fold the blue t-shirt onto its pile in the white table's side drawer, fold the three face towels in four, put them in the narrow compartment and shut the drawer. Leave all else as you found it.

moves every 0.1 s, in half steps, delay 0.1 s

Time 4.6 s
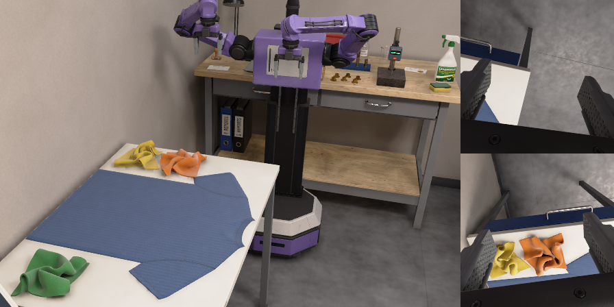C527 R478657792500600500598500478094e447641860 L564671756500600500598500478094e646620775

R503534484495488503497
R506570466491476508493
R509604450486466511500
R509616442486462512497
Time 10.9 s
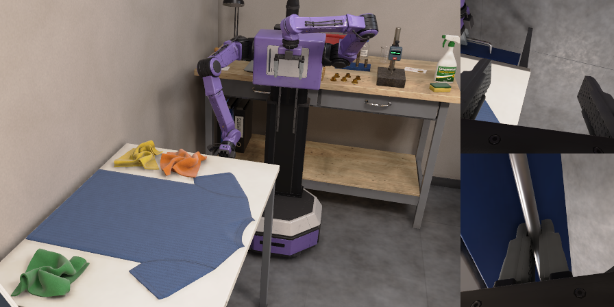C527 R492780737476550417514587548012e479674794 L564671756500600500598500478094e646620776

R516498551e518488489
R522498571e525494487
R527498585e515498492
R527498585e519504491
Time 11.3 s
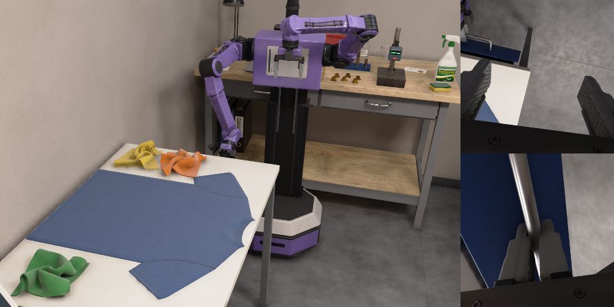C527 R493780742476549416513587547012e481673793 L564671755500600500598500478094e646620776

R525498583e519506491
R526498581
R526498581
R527498583502500499500
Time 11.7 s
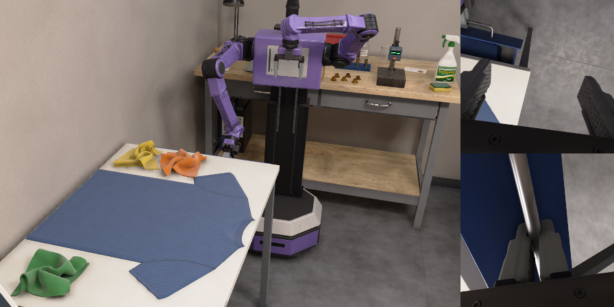C527 R497780754476549416513587547012e484674792 L564671755500600500598500478094e646620776

R527498583e504520501
R527498583e509520498
R526498581e506526502
R526498581e495534509
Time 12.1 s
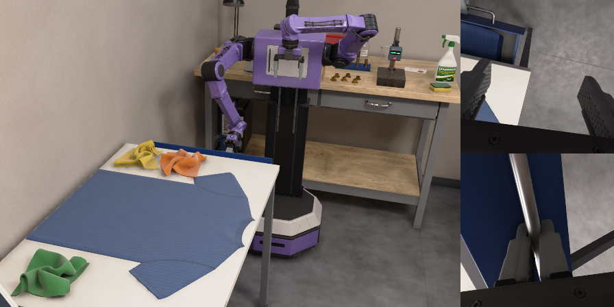C527 R501780768475550417514587548012e484678792 L564671755500600500598500478094e646620776

R528498581
R527498583
R527498583
R528498581
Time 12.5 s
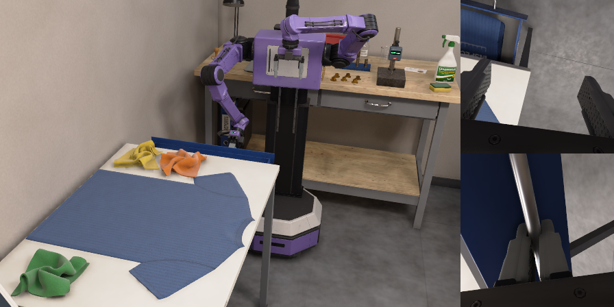C527 R504780778475550417514587548012e482682794 L564671755500600500598500478094e646620776

R528498581
R527498577
R522498559
hold
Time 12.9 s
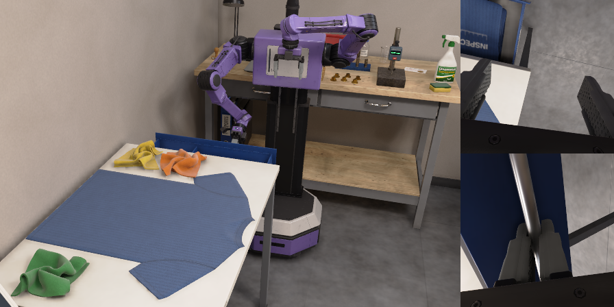C527 R507780792475550417514587548012e478692800 L564671755500600500598500478094e646620776

hold
hold
hold
hold
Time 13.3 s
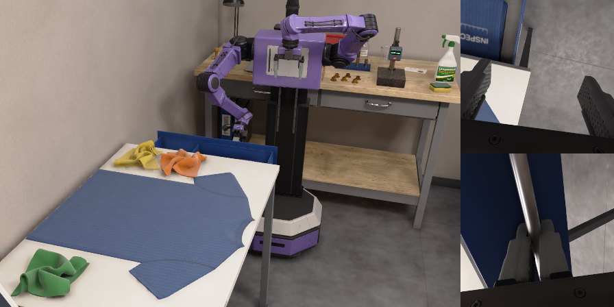C527 R508780795475550417514587548012e477693801 L564671756500600500598500478094e646620776

R509498517
R513498533
R519498547
R521498554
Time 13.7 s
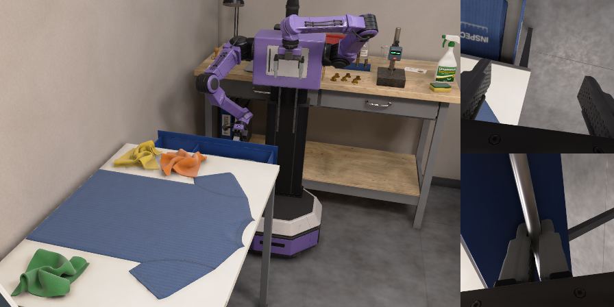C527 R509780798475550417514587548012e476696803 L564671755500600500598500478094e646620776

R521498556
R521498556
R521500554
R521500554
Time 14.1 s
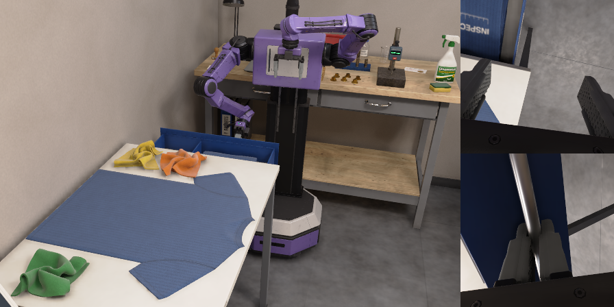C527 R511780806475550417514587548012e474702809 L564671756500600500598500478094e646620776

R521500554
R521500556
R521500556
R522500552
